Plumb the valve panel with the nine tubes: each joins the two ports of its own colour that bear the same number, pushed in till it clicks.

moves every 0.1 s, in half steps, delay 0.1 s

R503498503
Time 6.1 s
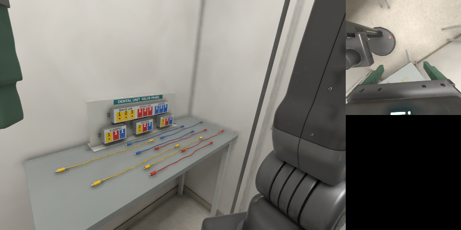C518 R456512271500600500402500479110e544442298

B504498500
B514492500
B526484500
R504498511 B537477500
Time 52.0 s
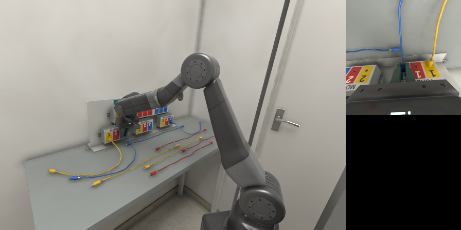C518 R439598443470591530429500430011e522503375

hold
hold
R508498494498500499513
hold
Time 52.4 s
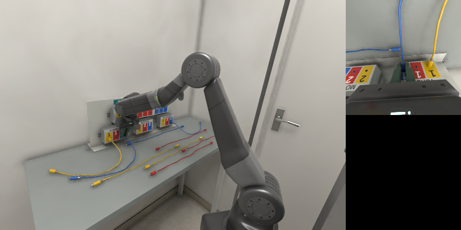C518 R439598443469590530429500429011e522503374

R508498494
hold
R501498498
R504492498
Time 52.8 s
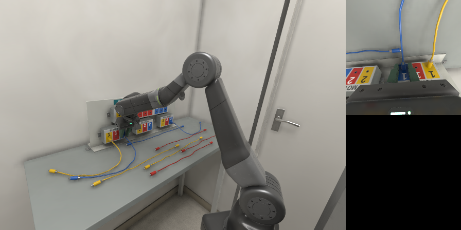C518 R440598442470591530429500429024e522503374

R507484495
R509474492500498500503
R513470490500492500505
R516476493500482500500
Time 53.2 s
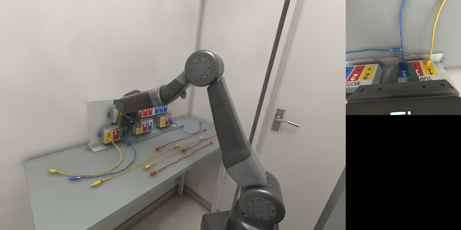C518 R442594441469591529431500428024e525500373

R518488497500474500500
R518498500500468500500
R520504501500464500500
R521506502500462500500
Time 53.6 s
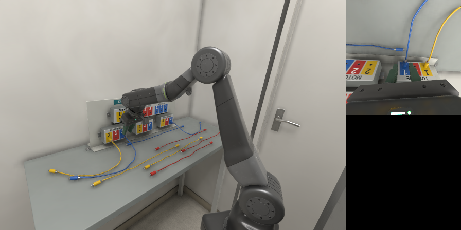C518 R445593441464591521450500414029e529499374

R521504502500462500500
R520504501500462500500
R520504501500462500500
R520506501500462500500
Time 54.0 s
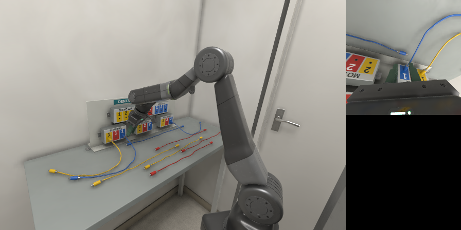C518 R449594442459591510477500403029e532498377

R519506503500462500500
R517510501500462500500
R516514503500464500500
R509522505500468500500
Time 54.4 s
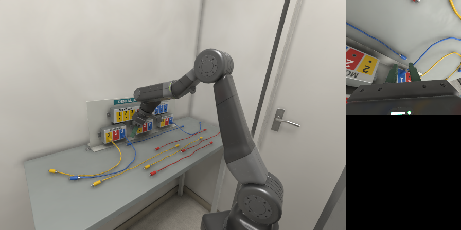C518 R453597442458591498505500400029e532500381

R500528506500476500500
R495526503500486500500
R494518500
R498508499
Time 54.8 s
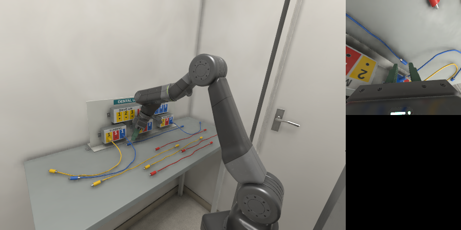C518 R452603443459591493517500401029e529503385

hold
R503498500
hold
R501500498
R495506496
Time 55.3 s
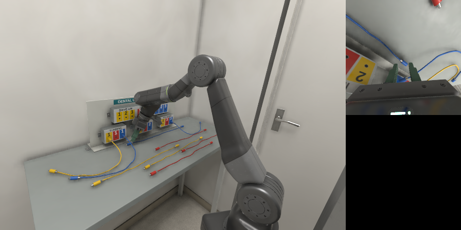C518 R452603443459591493517500401029e528503386

R490516494
R487524494
R487528494
R488524495
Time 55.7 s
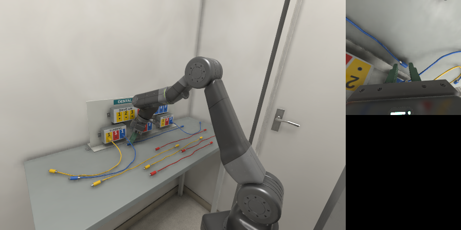C518 R449608443459591493517500401029e525506387

R493514496
R498506499
hold
R501502498500500500471
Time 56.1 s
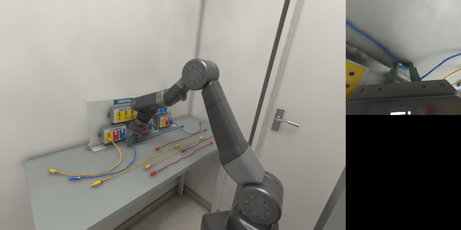C518 R447610442458591493517500401029e524507387

hold
hold
hold
hold
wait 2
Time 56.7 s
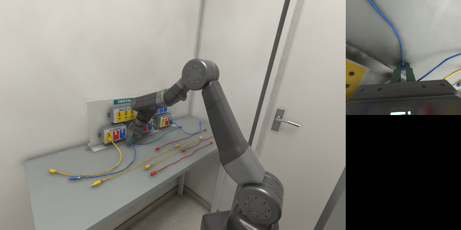C518 R447610442458591493517500401012e524507387

hold
R506494500
R510486501
R520466501500504500500
R527450502500508500500
